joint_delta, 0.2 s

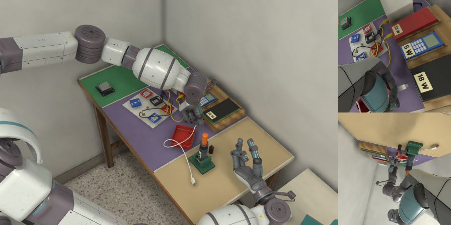R joints 41 30 -1 56 -53 97 -69, 748 -358 254, 32 64 69, -17 76 -63, 12, tips 21 35 153, 23 81 155, 9 55 93. L joints 84 9 -98 59 -102 80 -26, 786 -58 40, 10 -48 -87, 17 -85 49, 0, tips 25 -49 134, 29 -65 136, 9 -56 79. Torso joints 552. Base. Camera 87 -815 1234, 40 55 -74, 82 -58 1

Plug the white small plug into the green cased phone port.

R500500500499500500500501t500500500i500501500m500500500 L501501499503498499503501t501490495i501510494m500500501 B500500500
